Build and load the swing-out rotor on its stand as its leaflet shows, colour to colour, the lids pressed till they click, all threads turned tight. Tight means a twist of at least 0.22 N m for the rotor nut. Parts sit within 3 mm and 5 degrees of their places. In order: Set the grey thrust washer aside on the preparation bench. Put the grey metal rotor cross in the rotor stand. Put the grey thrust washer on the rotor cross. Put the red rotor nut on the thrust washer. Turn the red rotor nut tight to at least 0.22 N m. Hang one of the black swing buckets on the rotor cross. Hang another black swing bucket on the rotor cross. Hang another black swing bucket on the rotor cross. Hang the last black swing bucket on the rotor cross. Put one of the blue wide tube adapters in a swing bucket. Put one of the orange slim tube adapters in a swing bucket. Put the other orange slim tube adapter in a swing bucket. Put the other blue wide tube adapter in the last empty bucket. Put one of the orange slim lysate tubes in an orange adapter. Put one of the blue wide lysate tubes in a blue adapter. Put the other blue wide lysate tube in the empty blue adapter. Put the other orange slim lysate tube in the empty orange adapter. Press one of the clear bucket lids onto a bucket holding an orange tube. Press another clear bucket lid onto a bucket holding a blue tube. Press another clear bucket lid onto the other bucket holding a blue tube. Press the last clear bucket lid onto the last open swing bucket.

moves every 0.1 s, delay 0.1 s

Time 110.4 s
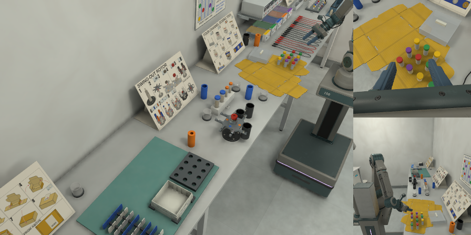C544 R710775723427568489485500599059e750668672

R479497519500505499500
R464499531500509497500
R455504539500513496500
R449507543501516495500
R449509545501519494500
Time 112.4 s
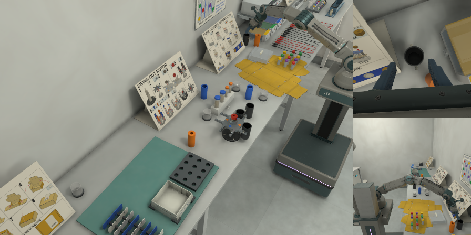C544 R629792792470588536576500565059e687722695

hold
R500502500
R500508502
R499516505
R496522507
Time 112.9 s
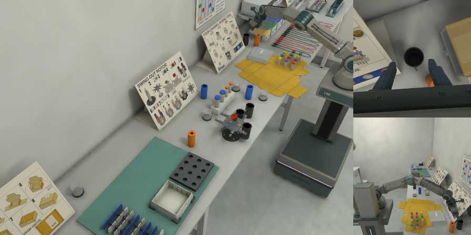C544 R629793792470588536576499565059e687723695

R494522508
R494519507
R496515507
R497510504
R498506502
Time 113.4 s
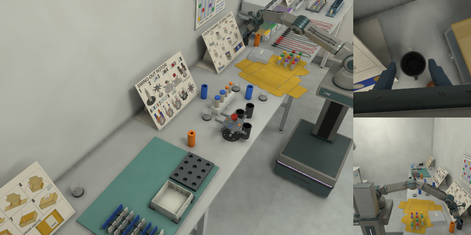C544 R627803796470588536577499564059e687733700

hold
hold
R500499500500501500482
hold
R500500500
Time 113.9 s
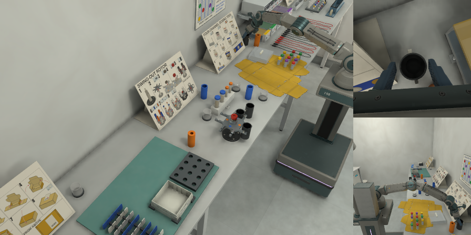C544 R626805797470588536577499564048e687735701

hold
hold
R500500500500500500494
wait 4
R501500501
hold
hold
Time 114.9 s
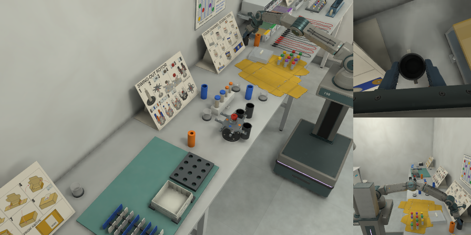C544 R626805797470588536577500564046e687735701

hold
R501488500
R501474500
R502455498
R505444496
R509437493
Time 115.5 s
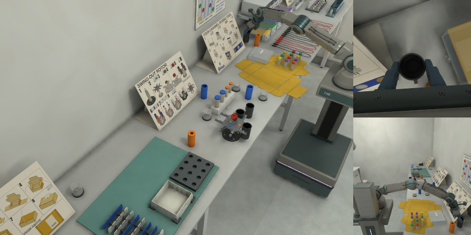C544 R627796797471589536577500564046e688730700

R513438491
R516441488e507462482
R519446487e508464481
R516457489
R512471492
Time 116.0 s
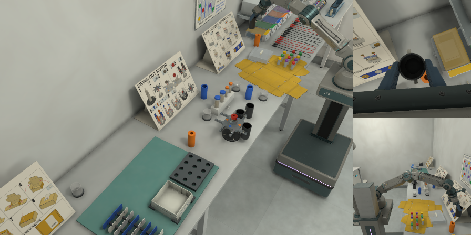C544 R633768793470588536577500564046e692711693

R506486496
hold
hold
hold
hold
R500499500
